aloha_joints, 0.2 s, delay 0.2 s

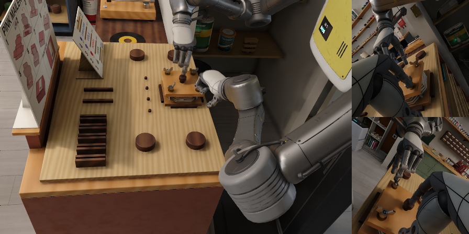R joints 10 43 -12 121 87 -83 -51, 461 -224 103, 0 19 -98, -1 98 19, 33, tips 13 17 134, 16 85 135, 7 48 81, -11 43 71. L joints 53 34 -103 122 -16 -45 78, 387 -104 86, 15 -30 -94, -42 84 -34, 32, tips 13 -17 135, 18 -82 135, 7 -47 80, -11 -44 71. Torso joints 821. Base. Camera 580 687 735, -10 -72 -69, -99 3 11
[0.920, 0.594, -1.791, 2.128, -0.287, -0.788, 1.369, 0.31, 0.013, -0.017, 0.135, 0.018, -0.082, 0.135, 0.007, -0.047, 0.080, -0.011, -0.044, 0.071, 0.169, 0.744, -0.208, 2.111, 1.516, -1.452, -0.888, 0.32, 0.013, 0.017, 0.134, 0.016, 0.085, 0.135, 0.007, 0.048, 0.081, -0.011, 0.043, 0.071, 0.821, 0.000, 0.000, 0.000]

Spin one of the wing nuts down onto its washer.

[0.945, 0.579, -1.771, 2.079, -0.252, -0.753, 1.374, 0.30, 0.013, -0.017, 0.135, 0.016, -0.082, 0.135, 0.007, -0.047, 0.080, -0.011, -0.044, 0.070, 0.170, 0.745, -0.217, 2.109, 1.501, -1.453, -0.883, 0.30, 0.013, 0.017, 0.134, 0.016, 0.081, 0.135, 0.007, 0.048, 0.080, -0.011, 0.043, 0.071, 0.820, 0.000, 0.000, 0.000]
